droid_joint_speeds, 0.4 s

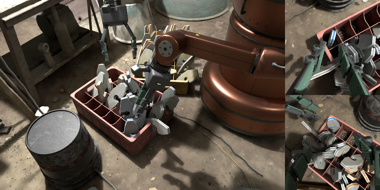R joints -27 54 25 131 76 -51 -36, 441 -467 393, 41 36 -84, 66 -75 0, 94. L joints 61 -10 -71 73 11 -73 40, 528 -322 280, 27 -31 -91, -76 -64 -1, 32. Torso joints 16. Camera 942 18 882, -55 -43 -72, -56 82 -7

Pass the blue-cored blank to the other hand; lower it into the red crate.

done
